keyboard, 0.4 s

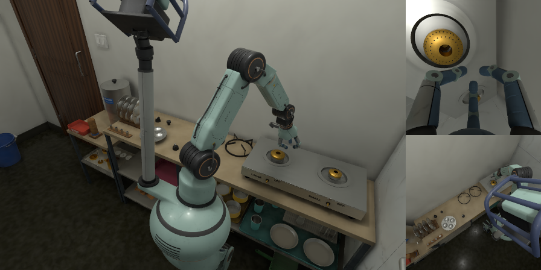R 460 744 959, 38 91 17, 89 -41 20, 27, tips 0 -22 145, 19 11 145, -18 11 145. Base. Camera 917, 1 58 81, 100 -1 0

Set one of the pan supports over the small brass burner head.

> a73 w50 k8 q24 j3 x5 thumb 0 1 -1 index -1 -1 0 middle 1 -1 0
